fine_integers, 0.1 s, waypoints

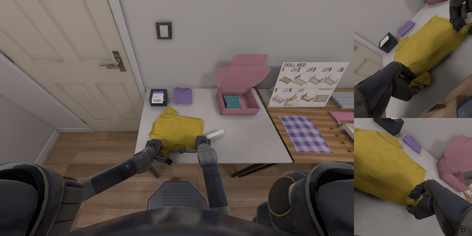R 359 -121 795, 2 0 -100, 99 -14 2, 13, tips 15 33 124, 23 61 125, 6 61 125, -10 40 64, -21 39 58. L 336 105 794, 1 -1 -100, -99 15 -1, 10, tips 16 -37 122, 21 -62 124, 4 -63 124, -13 -61 122, -28 -62 109. Base. Head 0 56. Camera 101 1 1487, 56 0 -83, 0 -100 0
35927,-12055,79477,23654,20476,245,1276,1502,3314,12382,2339,6117,12486,610,6063,12452,-963,4033,6441,-2136,3874,5817,33632,10519,79432,-20483,23787,-147,1041,1570,-3684,12240,2097,-6155,12409,387,-6295,12410,-1277,-6052,12165,-2764,-6246,10926,0,0,0,-3,9781

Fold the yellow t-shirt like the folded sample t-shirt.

35344,-11912,78855,23559,20772,13,575,1602,4214,12182,2339,6017,12386,611,5763,12352,-1063,4033,6441,-2136,3974,5817,33263,10568,79100,-20533,23834,68,0,1669,-5184,11740,1997,-5255,12209,387,-5795,12310,-1277,-5852,12165,-2764,-6046,10926,-48,62,6,-35,9786
